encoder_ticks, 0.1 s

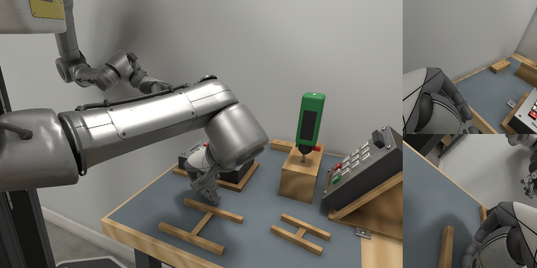R joints 9 43 -24 106 84 -77 -96, 460 -246 885, 22 20 -95, -48 88 8, 0, tips 19 44 122, 20 57 123, 7 47 77, -11 44 69. L joints -10 34 -53 130 -22 -54 108, 399 76 980, 22 -69 -69, -92 -38 9, 3, tips 17 -36 122, 18 -65 124, 7 -47 81, -11 -44 71. Torso joints 919. Base. Camera 365 -743 1230, 15 92 -36, 99 -15 1
2148,2533,1771,3250,3003,1171,951,0,19,44,122,20,57,123,7,47,77,-11,44,69,1939,2438,1441,3527,1799,1437,3279,3,17,-36,122,18,-65,124,7,-47,81,-11,-44,71,919,0,0,2048

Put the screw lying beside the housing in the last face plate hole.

2148,2534,1771,3251,3003,1170,950,0,19,46,121,20,55,122,7,47,76,-11,44,67,1939,2438,1441,3527,1799,1437,3279,4,17,-36,122,19,-65,123,7,-47,81,-10,-44,72,919,0,0,2048
